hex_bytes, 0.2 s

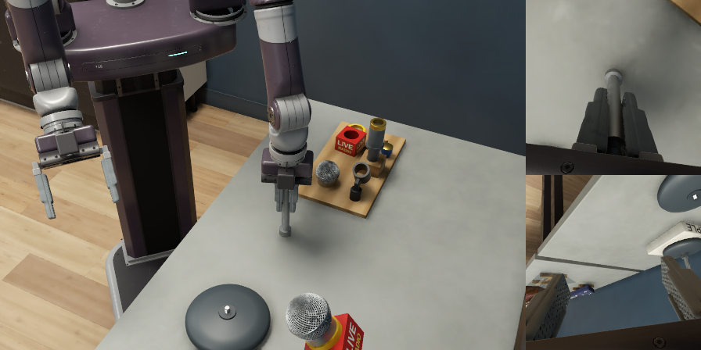R -300 692 725, 27 69 -67, 93 0 37, 94. L 45 833 872, 0 100 0, 100 0 -9, 16. Base. Camera 921, 0 66 75, 100 0 0

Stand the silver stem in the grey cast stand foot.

8008008008008008000007FF7D06E48038016AAE56800800800
